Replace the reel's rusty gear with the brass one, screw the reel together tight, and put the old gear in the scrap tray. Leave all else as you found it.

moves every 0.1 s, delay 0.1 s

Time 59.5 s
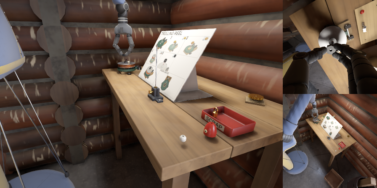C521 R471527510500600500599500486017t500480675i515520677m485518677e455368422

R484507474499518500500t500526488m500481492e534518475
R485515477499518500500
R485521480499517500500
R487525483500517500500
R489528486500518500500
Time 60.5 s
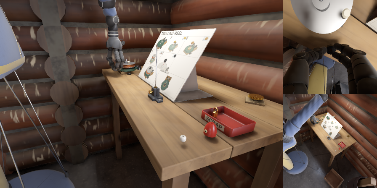C521 R459549490500600500571500429017t500480675i515520677m485518677e479389411

R498509500
R498506500
R499503500
R499501501
hold
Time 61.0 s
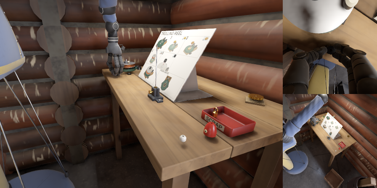C521 R458555489499600500569500428017t500480675i515520677m485518677e480393413

hold
Rt500524490i500481493m500482493
Rt500511496i500491497m500492497
Rt500499500i500501500m500501500
Rt500498500i500502500m500502500
R499499500t500498500i500503500m500502500
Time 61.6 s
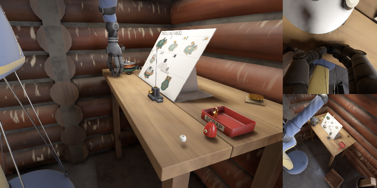C521 R458555490500600500569500428020t500478676i515522678m485520677e480393413

Rt500497500i500503500m500503500
Rt500492500i500508500m500509500
Rt500492500m500509500
hold
hold
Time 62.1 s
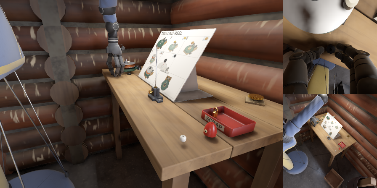C521 R458555490500600500569500428037t500470676i515529678m485529677e480393413

hold
R499492500
R499483500500499500500
R499480501500494500500t500500501m500500501
R498483501500489500500
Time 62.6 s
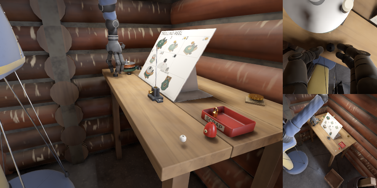C521 R459551489500600500570500429040t500468676i515531678m485530678e479390412

R498486501500485500500
R499489501500484500500
R499490500500484500500
R499489500500485500500
R499490500500486500500e492490502
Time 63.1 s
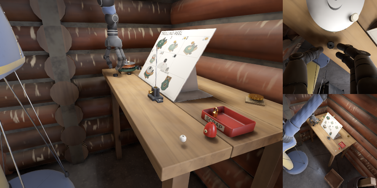C521 R458545490500600500587500451040t500468677i515531678m485530678e475383410

R499493501500489500500
R499495501500493500500
hold
hold
hold
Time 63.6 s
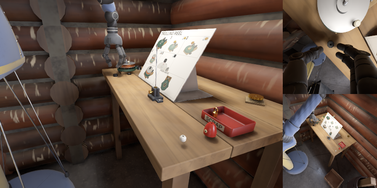C521 R458542490499600500593501464040t500468677i515531678m485530678e473379410

Rt500495502i500505502m500505501
Rt500478505i500521505m500521504
Rt500460504i500539504m500537503
Rt500450498i500544500m500549499
Ri500539496
Ri500524495m500524495
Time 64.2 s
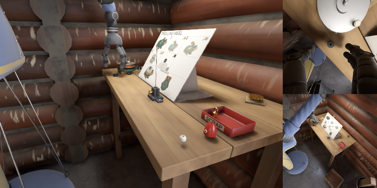C521 R458542490499600500593501464130t500422681i515573682m485575682e473379410

Rt500490497
hold
hold
R501493503500499500500t500506500i500495500m500494500
R503487506500498500500t500513500i500488500m500487500
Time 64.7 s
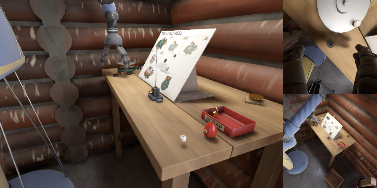C521 R458542490499600500593501464152t500407676i515590678m485590678e473379410

R503484508500498499500t500512500i500489500m500488500
R503485509500497499500t500510500i500490500m500489500
R504486509500497500500t500507500i500489500m500488500
R505487509499497500500t500506500i500489500m500488500
R506487511500497500500t500506500i500490500m500488500
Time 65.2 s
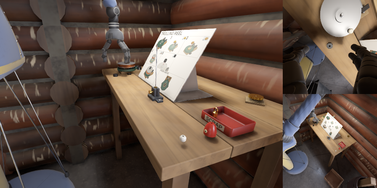C521 R461535493500600500595500468127t500424677i515574679m485572678e470376410

R505488512500498500500t500507500i500489500m500488500
R506490512500498500500t500507500i500489500m500488500
R507491513500497500500t500508500i500489500m500488500
R507493514500497500500t500509499i500489499m500488497
R507494514500497499500t500509499i500489498m500488492e502508507
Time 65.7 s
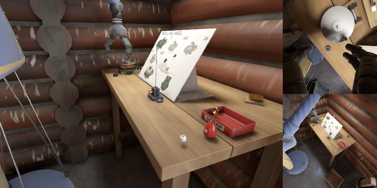C521 R465530500499600500596501473098t500434677i515557678m485553678e468374412

R507497514500497499500t500509500i500488493m500487486e509515505
R508500514500497500500t500510500i500488487m500488485
R508503514500497500500t500510499i500487484m500491490
R507504514t500512492i500490489m500497496
R506505514500498499500t500512487i500497495m500498499
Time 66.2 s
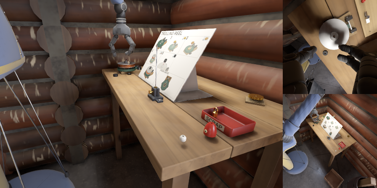C521 R470529507499600500598501478063t500449676i515536665m485533661e469378415

R506505514500497500500t500512485i500498499e506517509
R506506513501497500500t500511492i500498499m500498499e512523506
R507506512501497499500t500507501i500492498m500493498e509519506
R504503507t500497503i500499500m500499500
Rt500499497m500501501
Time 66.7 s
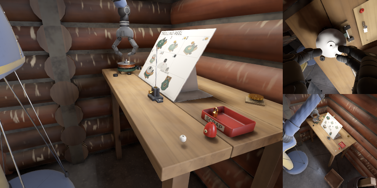C521 R474533514500600500599500483040t500468662i515530660m485529659e471386420

R498499500500500500500t500500495m500503501
R498499500t500500497i500501500m500501500
Rt500505497i500495498m500495498
R499500500t500502499i500501500m500501500
R498507500t500501500
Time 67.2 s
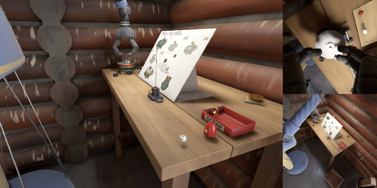C521 R474533515500600500599500484040t500467659i515529660m485529660e471386420

R498514501i500503501m500503501
R498518501
R498518501500500499500
R499515500
R499511500e508516502
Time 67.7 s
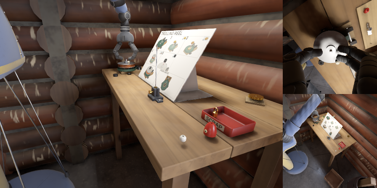C521 R474540515500600500599500484040t500468659i515531660m485530660e473391423

R499505500e508513499
hold
hold
hold
hold
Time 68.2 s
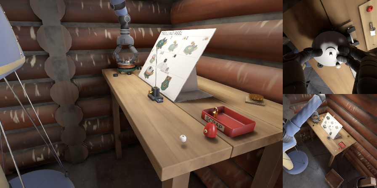C521 R474544515500600500599500484040t500468659i515531660m485530660e475395423

hold
R499500500
R499501500
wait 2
R498500500
R498501500
R499501500
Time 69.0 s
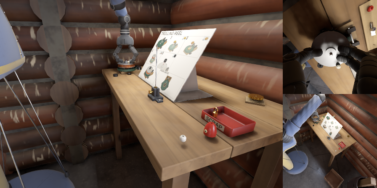C521 R474544515500600500599500484040t500468659i515531660m485530660e475395423

R499501500
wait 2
Rt500510500i500492501m500492501
Rt500513500i500488500m500488500
Rt500512500i500488500m500488500
Rt500504500i500495500m500499500
Rt500498498i500499499m500497499
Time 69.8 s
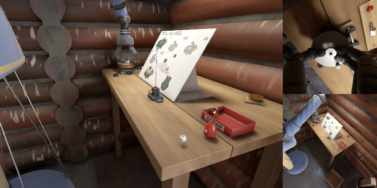C521 R474544515500600500599500484023t500477659i515522660m485523660e475395423

Rt500505495i500493496m500491496
Rt500512491i500488493m500486493
Rt500514491i500487493m500486493
R497496500t500516492i500485493m500483493
R497488500t500515493
